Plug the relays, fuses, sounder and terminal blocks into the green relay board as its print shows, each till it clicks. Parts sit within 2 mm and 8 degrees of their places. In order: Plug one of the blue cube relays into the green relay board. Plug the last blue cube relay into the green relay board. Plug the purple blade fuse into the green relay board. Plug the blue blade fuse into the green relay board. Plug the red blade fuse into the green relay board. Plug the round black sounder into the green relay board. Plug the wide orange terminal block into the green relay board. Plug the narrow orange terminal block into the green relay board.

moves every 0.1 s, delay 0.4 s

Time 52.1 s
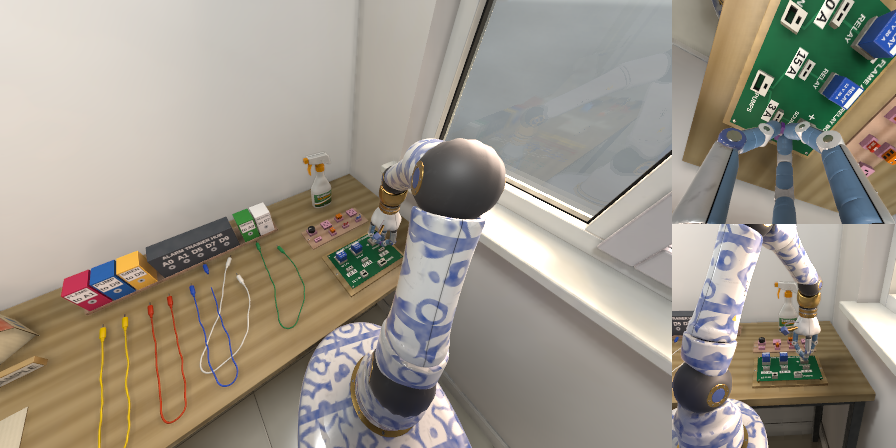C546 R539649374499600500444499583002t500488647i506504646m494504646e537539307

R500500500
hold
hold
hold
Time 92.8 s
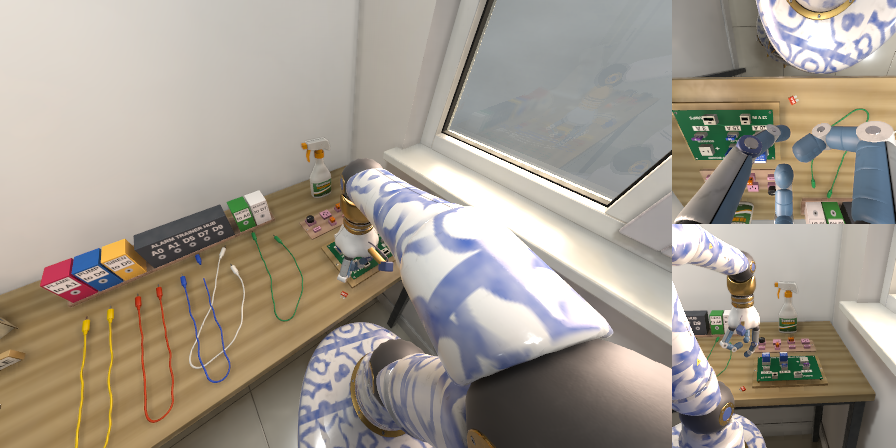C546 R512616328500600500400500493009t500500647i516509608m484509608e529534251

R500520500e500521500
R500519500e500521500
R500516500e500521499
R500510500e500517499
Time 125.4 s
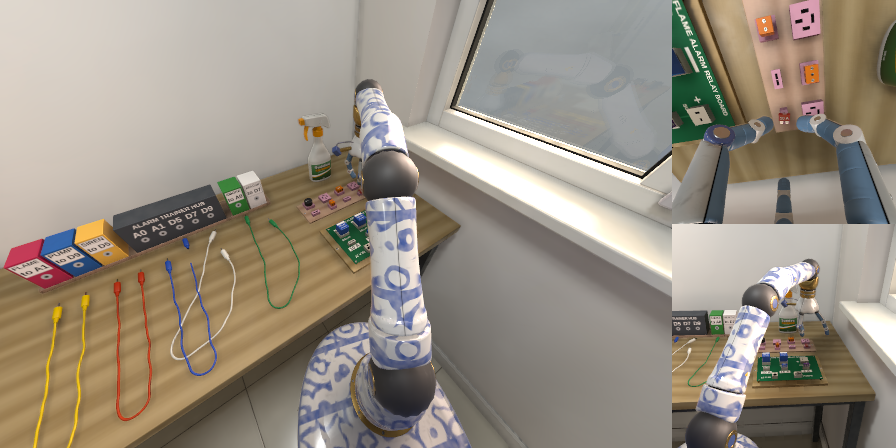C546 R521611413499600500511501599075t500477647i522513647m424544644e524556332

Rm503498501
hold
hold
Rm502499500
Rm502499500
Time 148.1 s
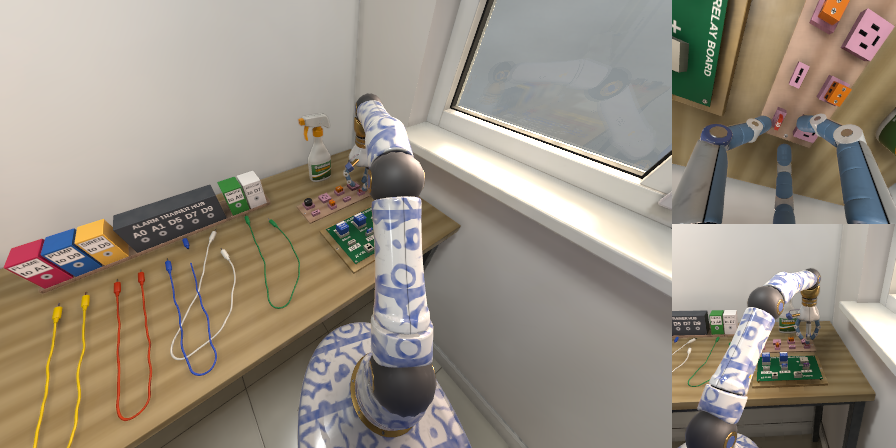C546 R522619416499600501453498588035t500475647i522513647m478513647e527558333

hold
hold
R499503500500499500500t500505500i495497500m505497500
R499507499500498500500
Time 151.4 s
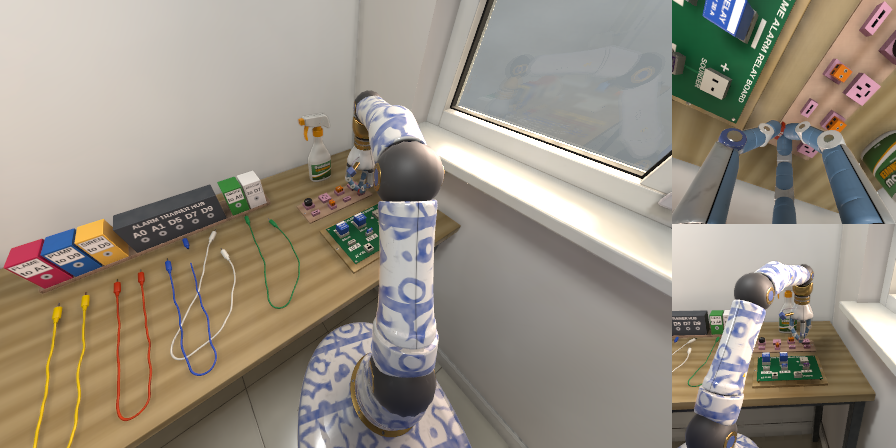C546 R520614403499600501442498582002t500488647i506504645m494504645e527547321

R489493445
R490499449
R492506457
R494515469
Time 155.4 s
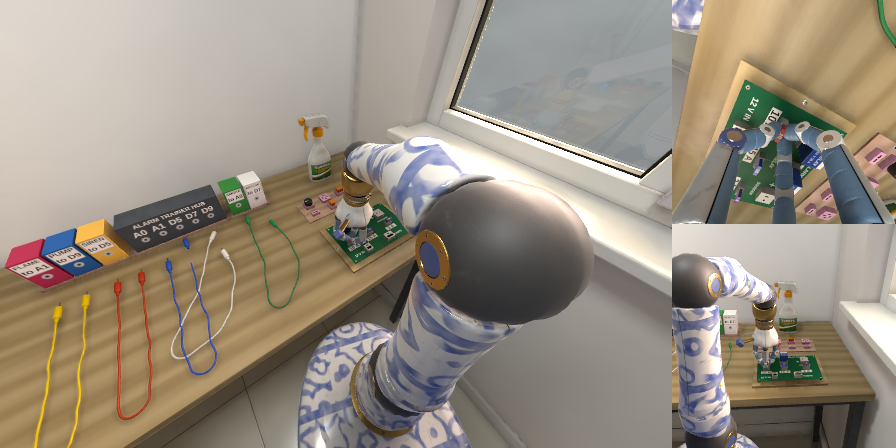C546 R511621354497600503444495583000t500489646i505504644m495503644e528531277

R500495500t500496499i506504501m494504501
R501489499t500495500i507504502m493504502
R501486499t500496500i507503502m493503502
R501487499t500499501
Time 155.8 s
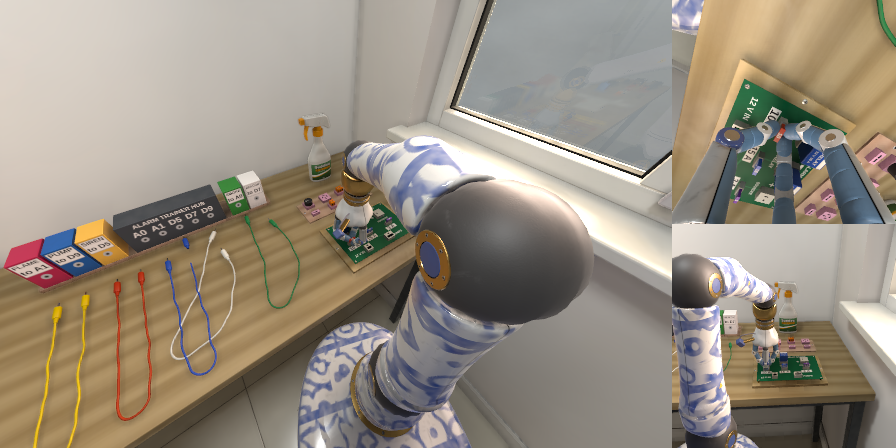C546 R511621354497600503444496583004t500486647i507504644m494504644e528531277

R501492499
hold
R500500500
hold
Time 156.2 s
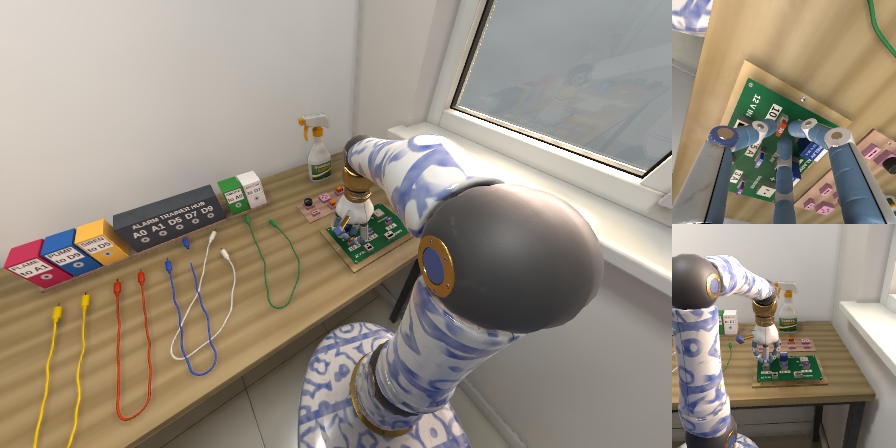C546 R511617354497600503444495583017t500481646i513508646m487508645e529531275

Rt500504500i499499501m501499501
Rt500506500i497498501m503498501
R500501500499500499500i496498500
Rt500506500i495497500m505497500
R501501500498500499500t500506500i495497500m505497500
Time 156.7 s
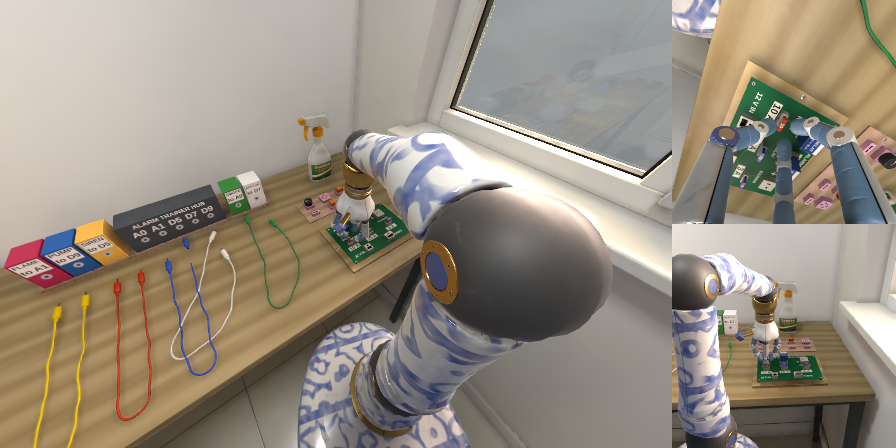C546 R511615353497600503444495583019t500482647i515509646m485509646e529531274

R501501499t500506500i495497500m505497500
R501501500498500499500t500506500i495497500m505497500
Ri495497499m506497499
Rt500505498i494497497m506496497
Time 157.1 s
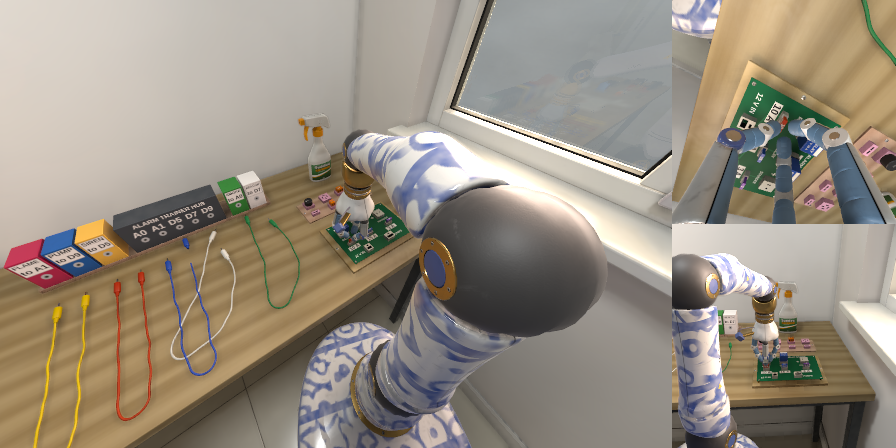C546 R511615353497600502444497583010t500488647i512507647m488507647e529531275

Rt500506497i493496496m507496496
hold
R500502500i494496497
R500503500
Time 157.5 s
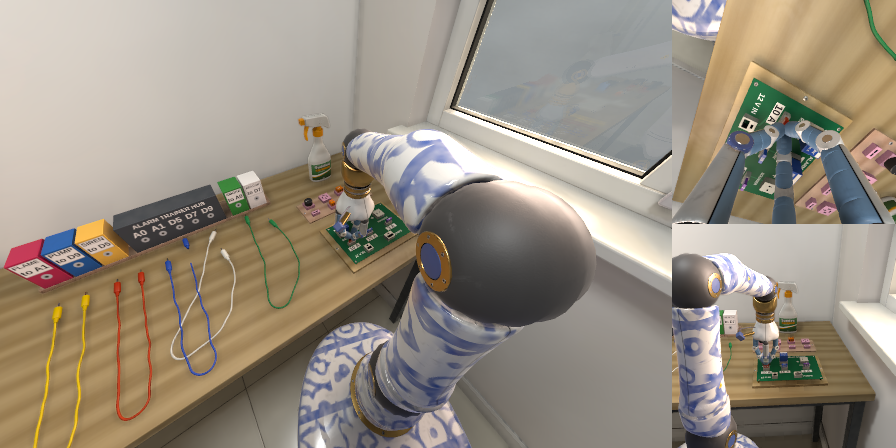C546 R512616353498600500444499583000t500493648i508505648m493505648e529531276

R500504500
R500504500
R500506500
R500508499i494497497
R500510499t500505497
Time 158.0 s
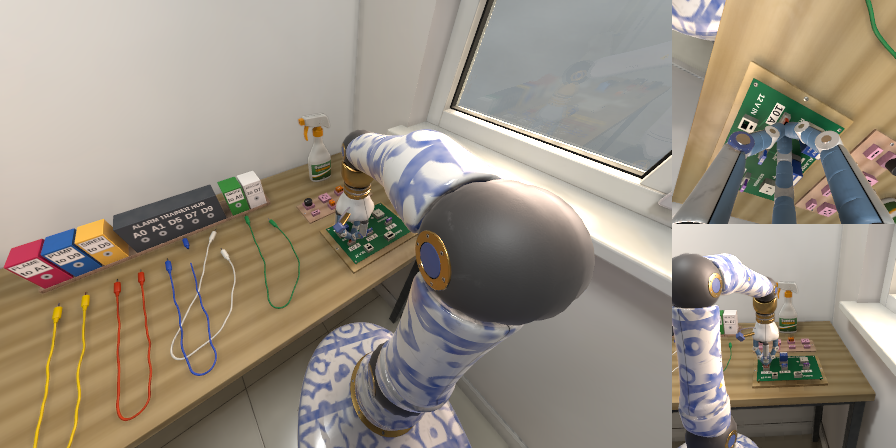C546 R512616353499600500444499583000t500494648i507504647m494504647e529531276

R500512499i495497497
hold
Rt500505497i495498498m505498498
Rt500509495i490495495m509495495
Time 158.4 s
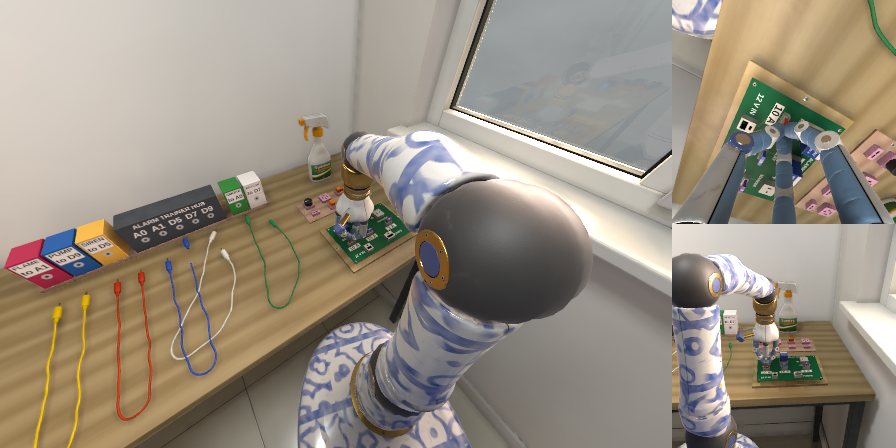C546 R512617353498600500444499583000t500494648i506504647m493504647e528531277

Rt500519489i479489486m520489486
Rt500527482i470483475m530484475
Ri470483475m530483475
Ri471483476m529483476
R500506500t500511491i484491487m516491487
R500502500t500482500i512507500m489507500
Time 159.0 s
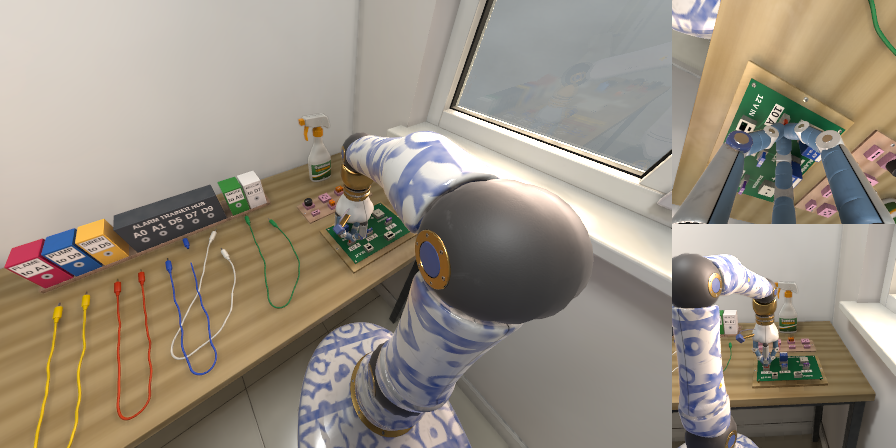C546 R511617353498600501444498583000t500494647i506503645m494503645e528531277

R500498500t500463501i527515502m473515502
R499491501t500467502i532519503m468519503
R495484507t500475500i526516502m473516502
R489481514
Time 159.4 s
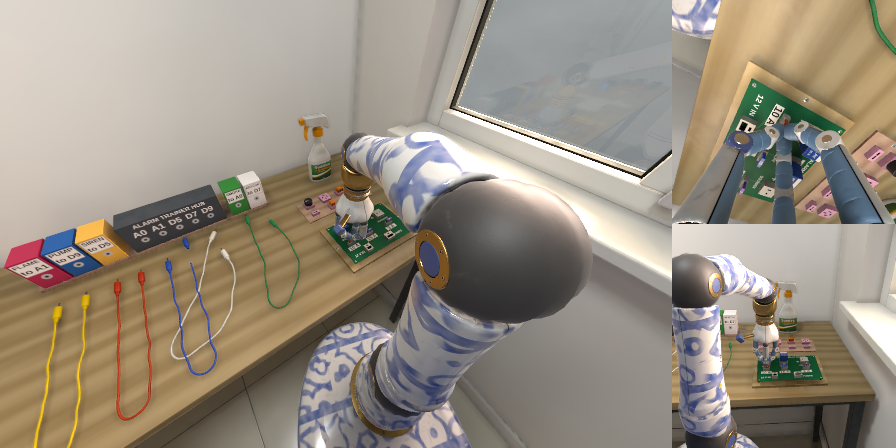C546 R511617353498600500444499583000t500493646i505503645m495503645e528531277

R481486524
R475492533
R471499539i501500500
R469503541
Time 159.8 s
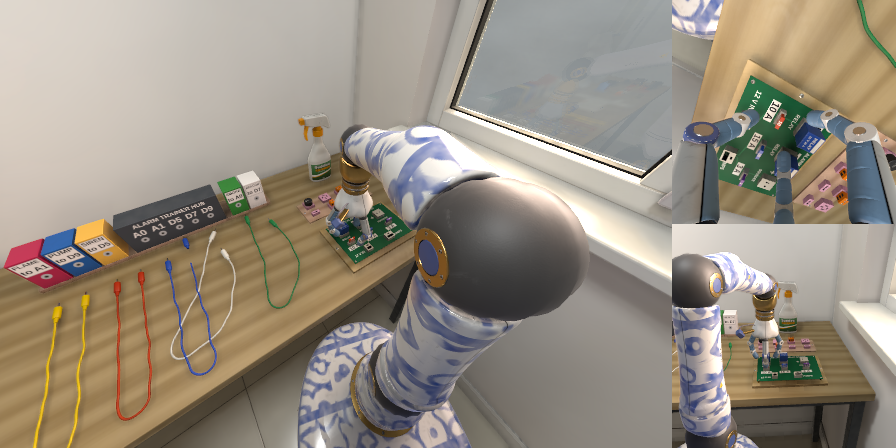C546 R510613355499600500444499583066t500458647i535520647m465520647e528531277

R467504541
R467504541
R468504541
R468505541
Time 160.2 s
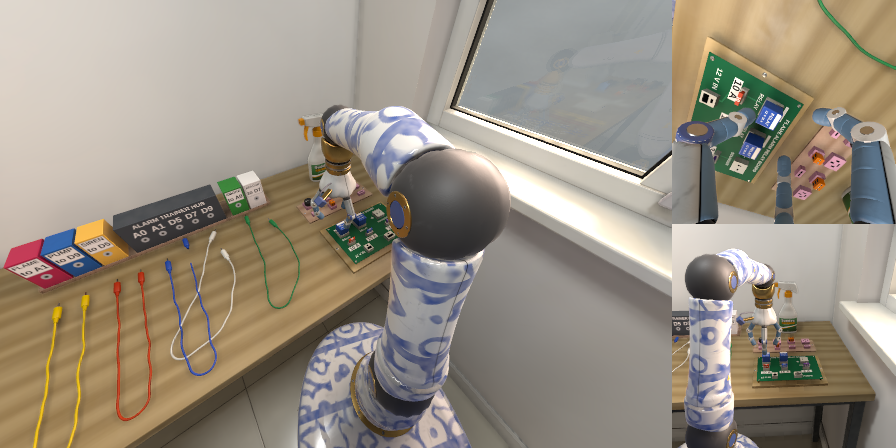C546 R501610366499600499444500583074t500455647i538523646m461523646e525533290

R469507539
R472508535
R478510528
R485512520
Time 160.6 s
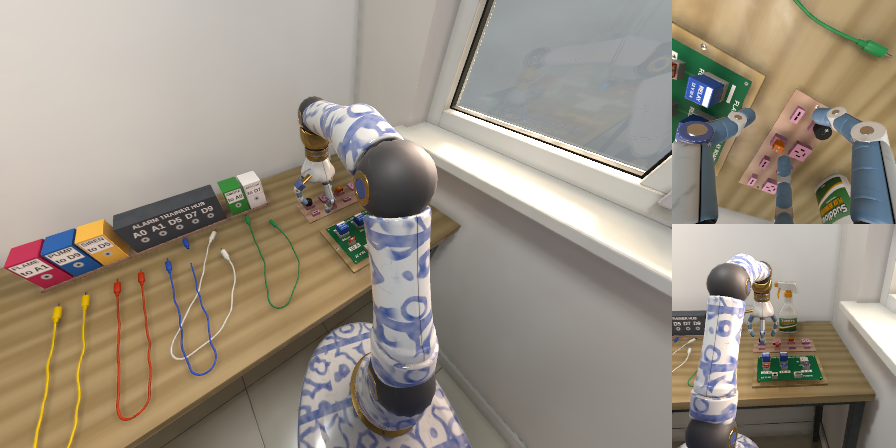C546 R486612385499600499444500583074t500455647i539522646m461523646e519540309

R492510510
R497507505
R499504501
R500502500501501500500
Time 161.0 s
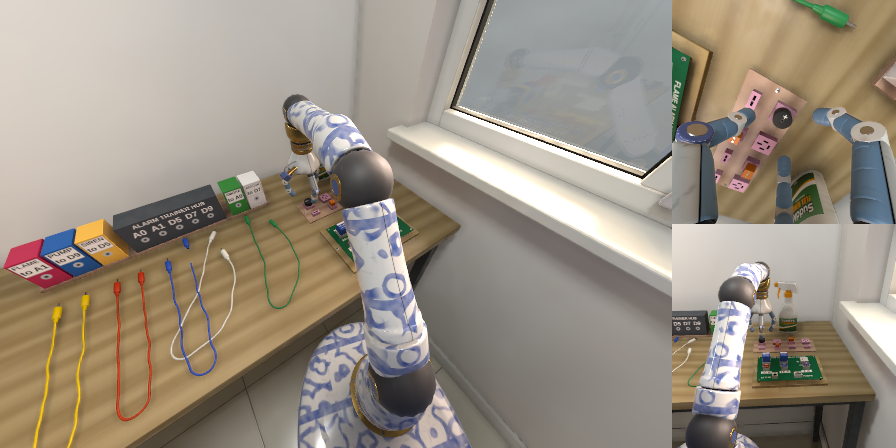C546 R476615397499600499444500583074t500455647i539522646m461523646e511552324

R500501500
hold
hold
hold
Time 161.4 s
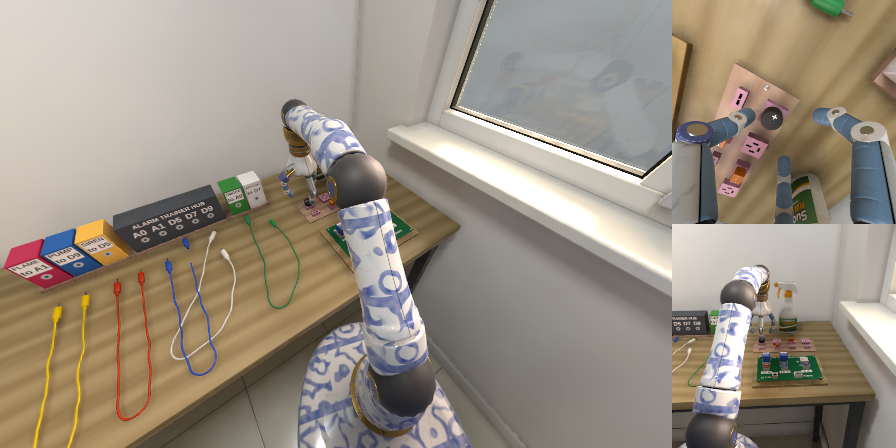C546 R474619400498600499444500583074t500455647i539522646m461523646e510555327

hold
R500504500500499500500t500505500i496498500m504497500
R501508500
R501510500t500505500i496497500
R500509499t500505500i496497500m504498500
R500506500t500505500i496497500m504498500
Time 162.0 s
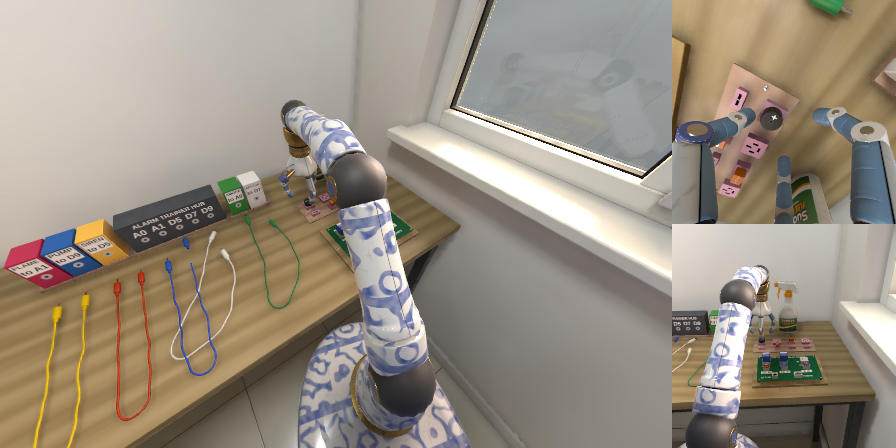C546 R474619400498600500445499583074t500455647i539522646m461523646e510554327

R500502500t500505500i496498500m504498500
Rt500499500i496498500m504498500
Rt500499500i496498500m504498500
Ri496498500m504498500
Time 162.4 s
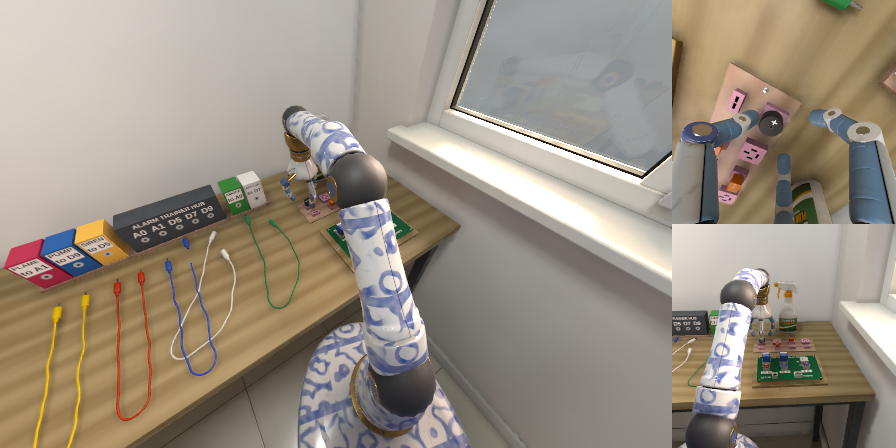C546 R474622400498600500444499583064t500461647i535520647m465520646e510554327

Ri496498500m504498500
Ri496498500m504498500
Ri496498500m504498500
Ri496498500m504498500
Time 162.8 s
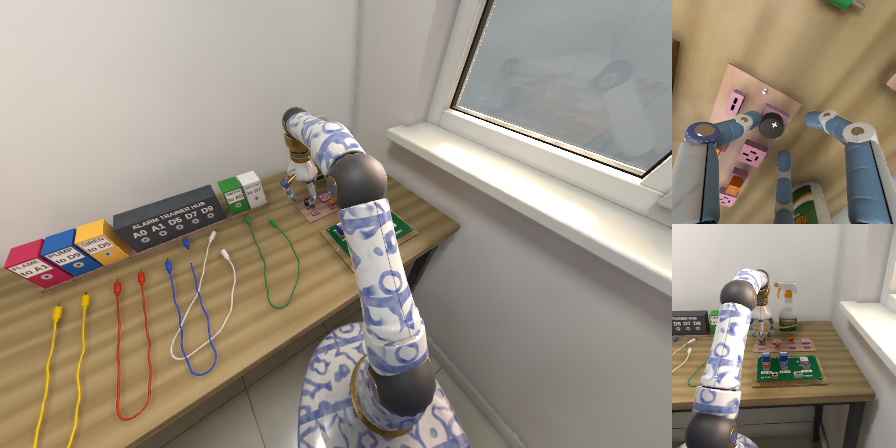C546 R474623400499600500444499583056t500462647i530517647m469518646e510554327

Ri496498500m504498500
Ri496498500m504498500
Ri496497500m504497500
Ri496497500m504497500
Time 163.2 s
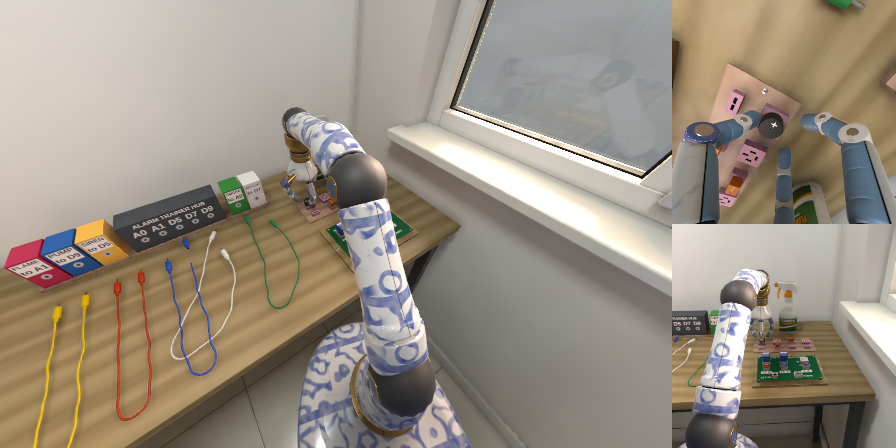C546 R474623400498600500444499583050t500462647i526515647m474515646e510554327

Ri496497500m504497500
Ri496498500m504498500
Ri496498500m504498500
Ri495498500m504498500
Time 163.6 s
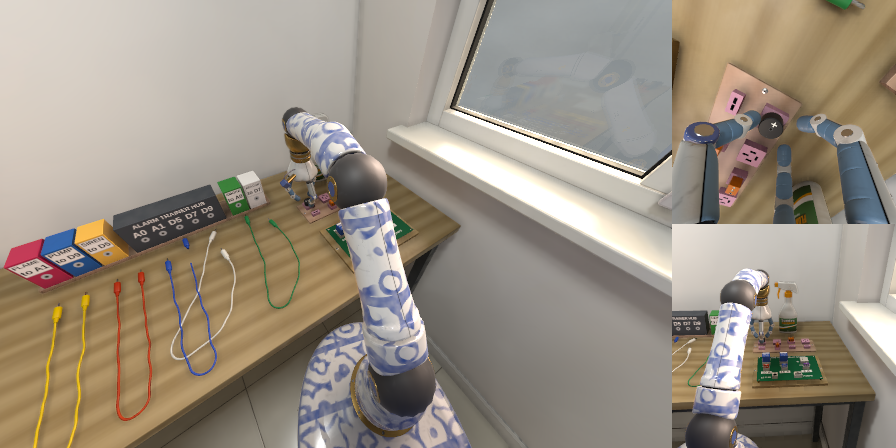C546 R474623400498600500444499583043t500462647i521512647m478513646e510554327

Ri496498500m504498500
Ri495497500m504498500
Ri496497500m504498500
Ri495497500m504497500
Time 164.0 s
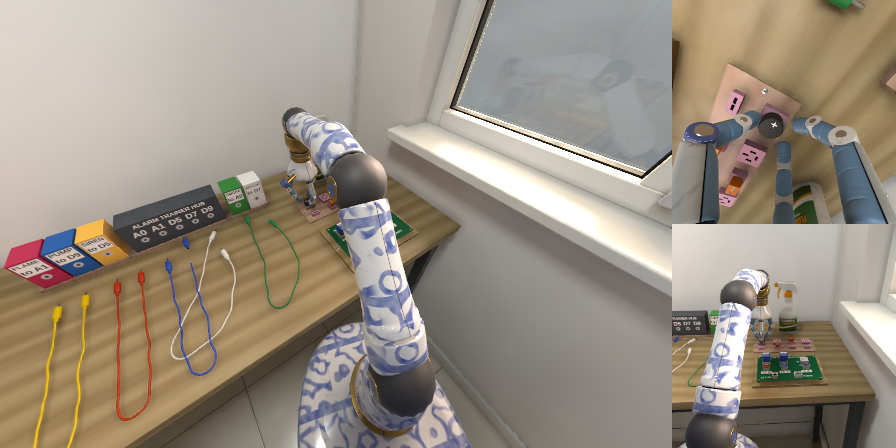C546 R474623400498600500444499583036t500462647i517510647m483510646e510554327

Ri495497500m504497500
Ri495497500m504497500
Ri495497500m505498500
Ri495498500m505498500
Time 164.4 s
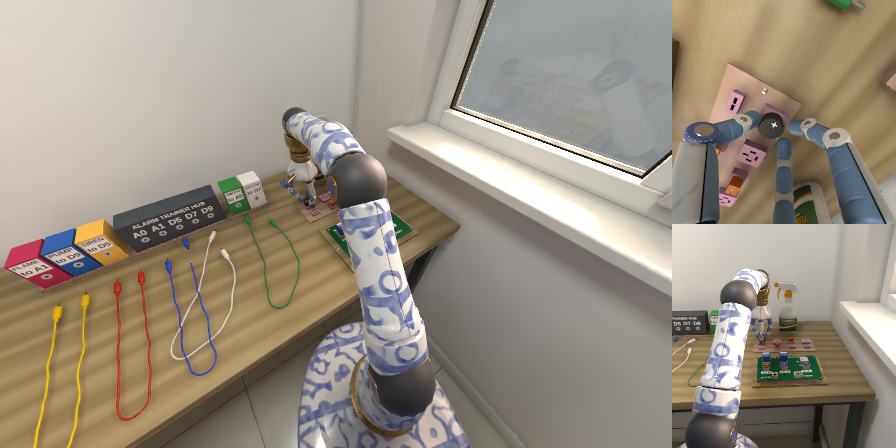C546 R474623400498600500444499583029t500462647i512507647m487508647e510554327

Rm505497500
Rt500505499i494497496m505497497
Rt500511497i487493491m512493492
hold
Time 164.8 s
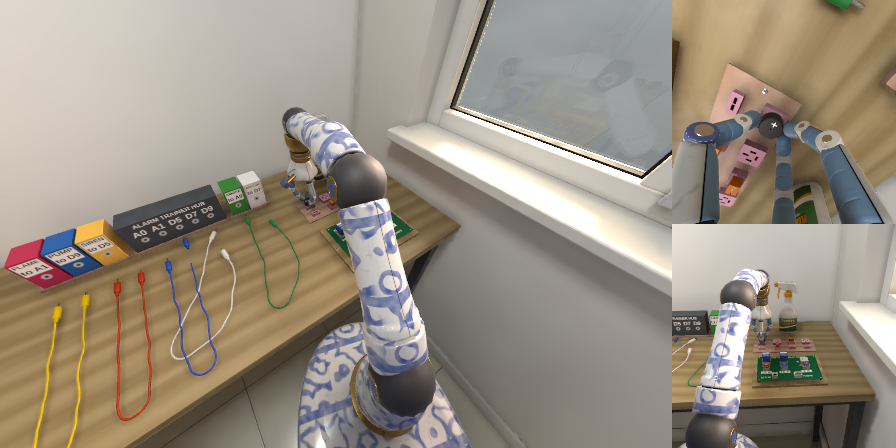C546 R474623400498600500444499583022t500462647i507504647m491505647e510554327

Rt500511497i486493490m513493491
R500499500t500512497i485492490m514493490
R500495500t500513497i484492489m515493490
R501491500i484492489
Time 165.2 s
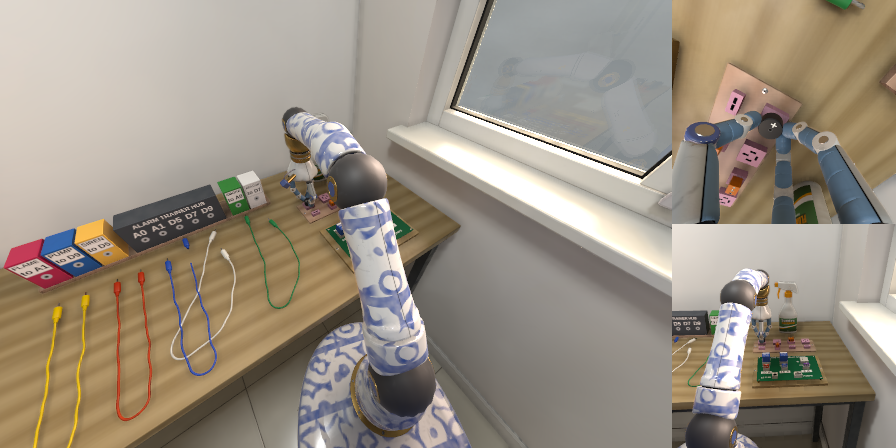C546 R474623400498600500444499583017t500463646i505502647m493503647e510554327

R505488499m516492490
R512486497t500513496i483491488m516492489
R524487494t500514496
R535490491m517491489
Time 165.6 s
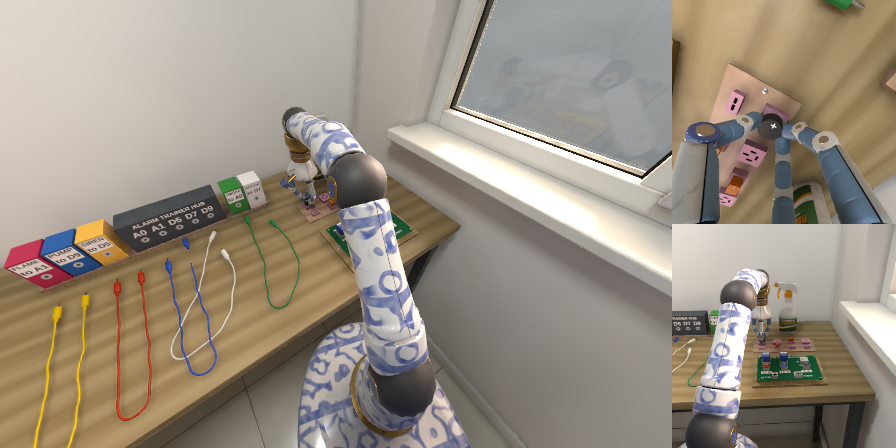C546 R474623400499600500444499583016t500464646i505502646m493502646e510554327

R545493488i482490488
R549495487t500515495i481490486m518491487
R551496486m519490487
R551497487t500517495i480489485m520490486
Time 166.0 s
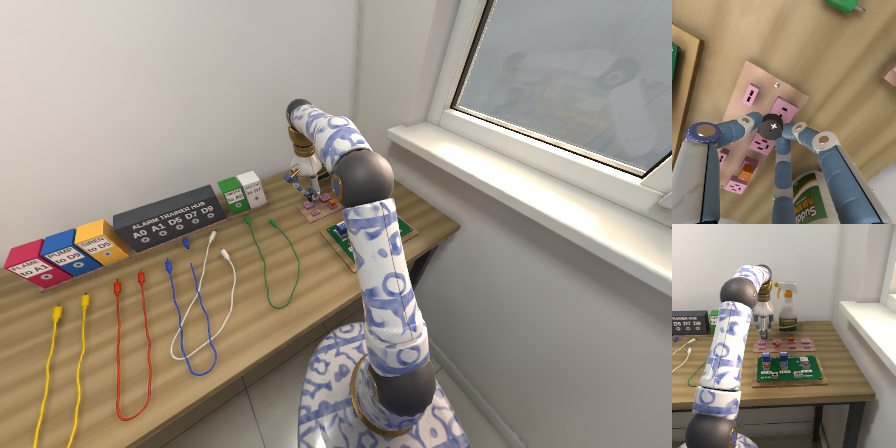C546 R479617399498600500444499583015t500465646i504502646m494503646e513551324

R551496487t500516495
R550496487
R548498487
R545499488
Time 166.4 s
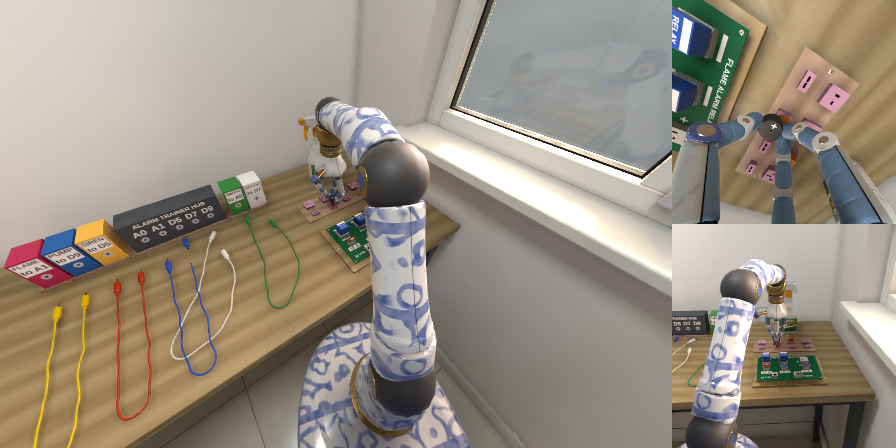C546 R499615394498600501444498583015t500465646i504502646m494503646e522544316

R536502491
R526504493
R515505496
R508505498
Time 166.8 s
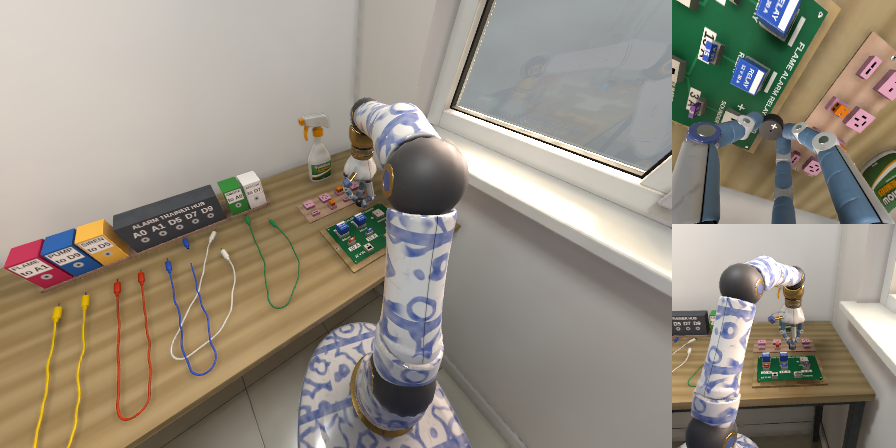C546 R519614389498600501444498583015t500465646i504502646m494503646e528539308

R503504500
hold
hold
hold
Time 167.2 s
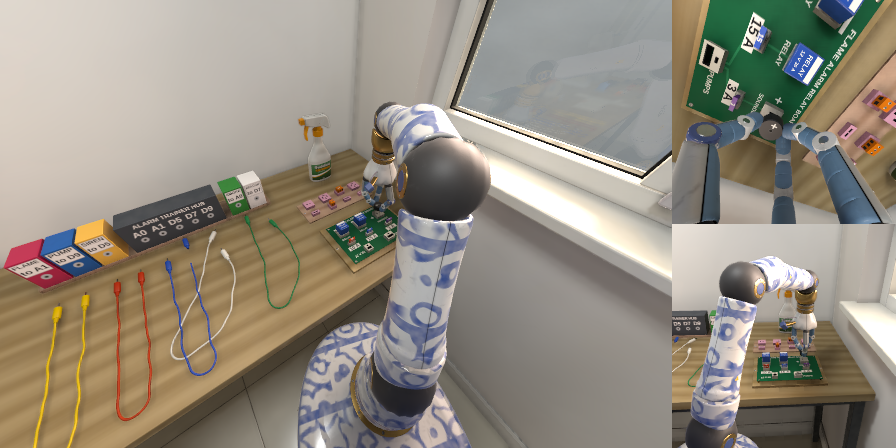C546 R531615386498600500444499583015t500465646i504502646m494503646e531538306

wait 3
R499502499500501499500
R498503499499501498500
R499503499
R500503500
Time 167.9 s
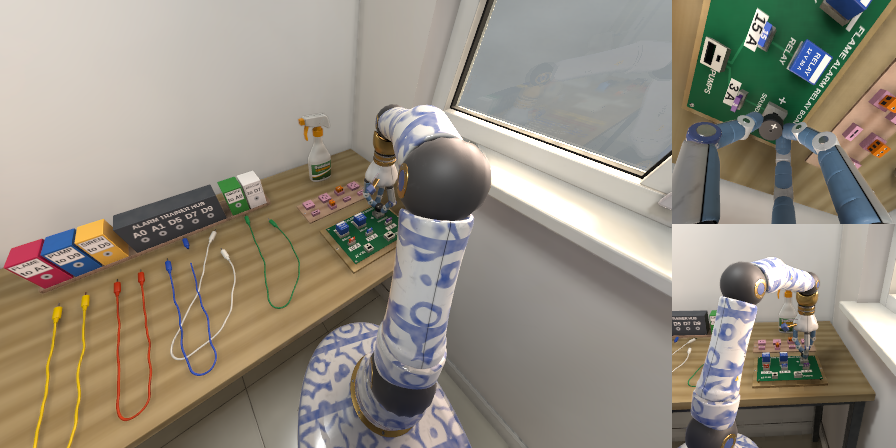C546 R532616386499600500444499583015t500465646i504502646m494503646e532538306

R501503500
R500503500
R500503500
hold
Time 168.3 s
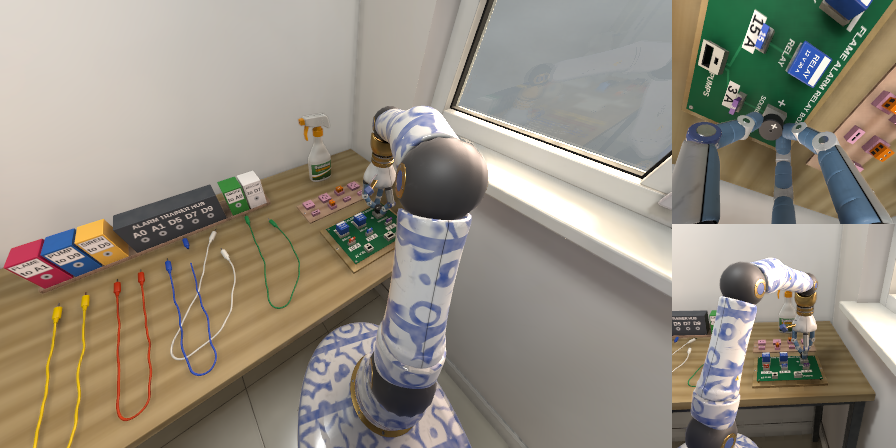C546 R531617386500600500445501583015t500465646i504502646m494503646e531538306

hold
hold
R500502500t500523491i473485476m527485477
R500505500t500525490i471484474m529484475
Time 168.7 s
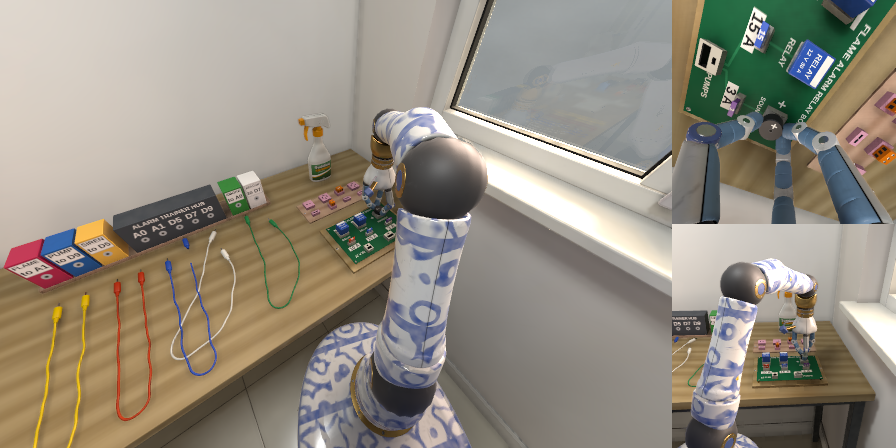C546 R532619386500600499445501583015t500465646i504502646m494503646e531538307

R500507500t500526490i470483473m529484474
R500508500
R500511500
R500513500m529484475
hold
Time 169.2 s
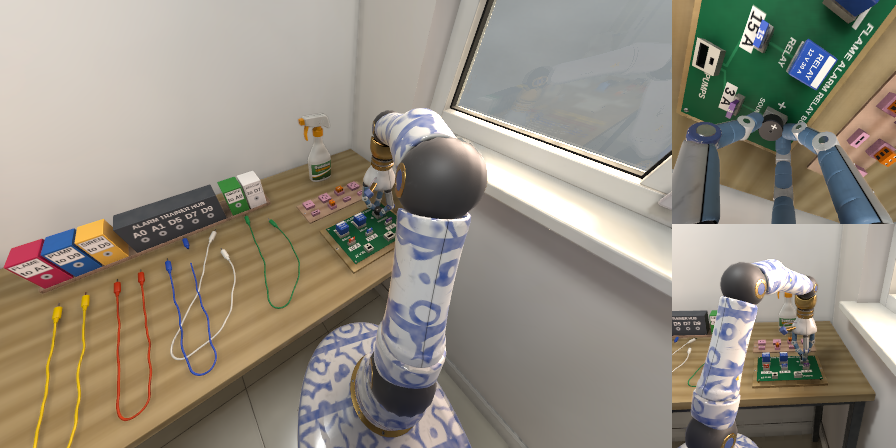C546 R532620386500600500445501583014t500466646i504502646m494503646e531538307

R499512500
hold
hold
R500507500
R500503500
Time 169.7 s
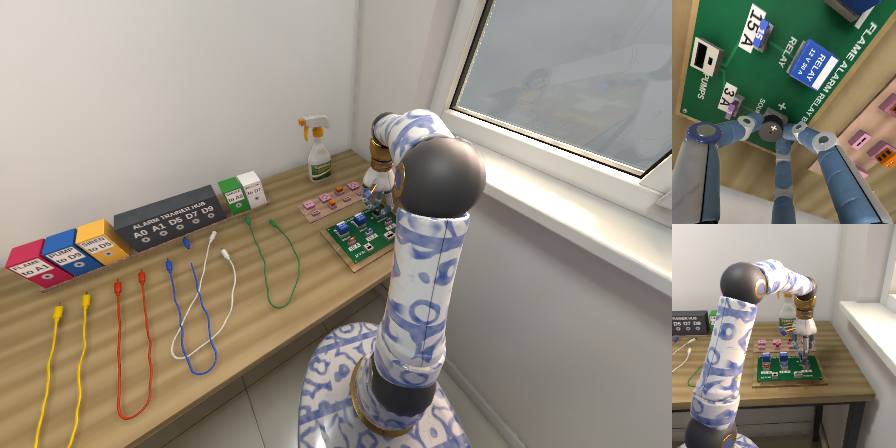C546 R532620386501600500445501583014t500466645i504502646m494503645e531539308

R500500500
R500498500
hold
hold
hold
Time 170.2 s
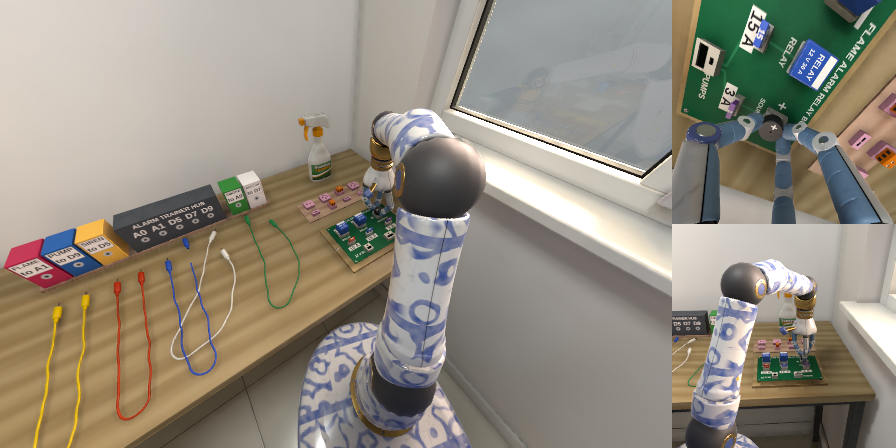C546 R532620386501600499445501583014t500466646i504502646m494503646e531539307

Rt500513496i484491488m516491489
Rt500501500i499500500m501500500
Rt500499500i501500500m499500500
Rt500499500i501501500m499501500
R500499500t500499499i501500499m499500499
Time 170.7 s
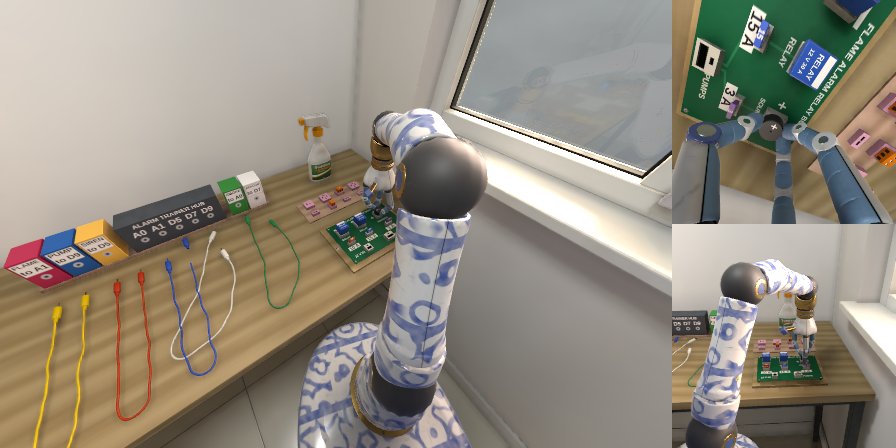C546 R532620386500600500445501583014t500466646i504502646m494503646e531538307

R500498500t500498499i502501499m498501499
R500494500t500491500i511506500m490506500
R500491500t500485500i520512500m480512500
R500489500t500483501i527516501m474515501
R500490500t500490500i522513500
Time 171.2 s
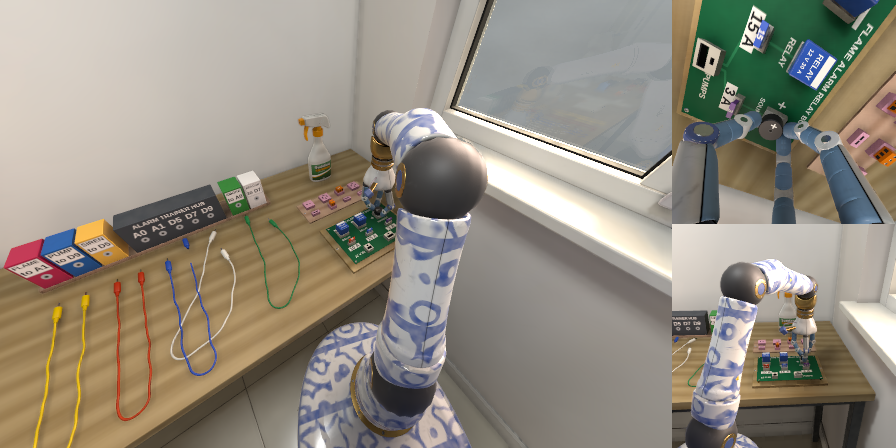C546 R532619386500600500445501583020t500463646i506504647m491504646e531538307

R500493500t500497501i514508500
Rt500502501
Rt500504501
Rt500505500
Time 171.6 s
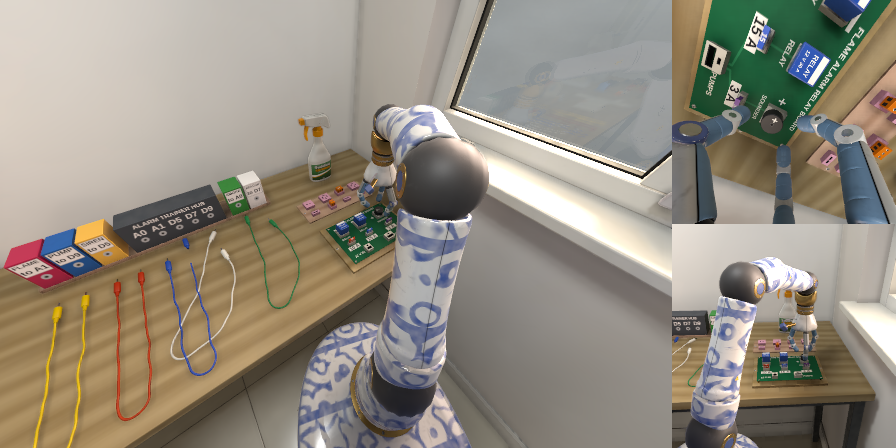C546 R532616386500600500445501583053t500449646i522513647m476513647e531538306

Rt500505500
Rt500501500i499499500m502499500
R499497501t500505500i496497500m505498500
R496493504t500510500
